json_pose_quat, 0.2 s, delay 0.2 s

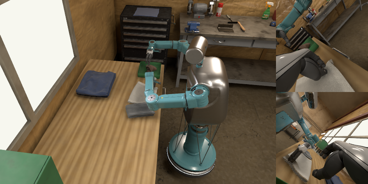R 501 -312 977, 6 67 -74, 6 74 67, 51, tips 15 14 124, 21 80 126, 4 80 125. L 428 -143 840, 0 -1 -100, 8 100 -1, 0, tips 17 -42 122, 22 -57 125, 3 -53 123. Base. Camera 299 1286 1979, 14 -76 -64, -98 -19 1
{"right": {"position": [0.501, -0.312, 0.977], "rotation": [0.018, 0.041, 0.932, 0.359], "gripper": 0.051, "thumb": [0.015, 0.014, 0.124], "index": [0.021, 0.080, 0.126], "middle": [0.004, 0.080, 0.125]}, "left": {"position": [0.428, -0.143, 0.840], "rotation": [0.001, 0.040, 0.999, -0.007], "gripper": 0.000, "thumb": [0.017, -0.042, 0.122], "index": [0.022, -0.057, 0.125], "middle": [0.003, -0.053, 0.123]}, "base": [0.000, 0.000, 0.000]}

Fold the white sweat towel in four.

{"right": {"middle": [0.004, 0.079, 0.125]}, "left": {"position": [0.428, -0.139, 0.851], "rotation": [-0.002, 0.044, 0.999, 0.002], "thumb": [0.021, -0.074, 0.104], "index": [0.019, -0.031, 0.112], "middle": [0.004, -0.045, 0.119]}}
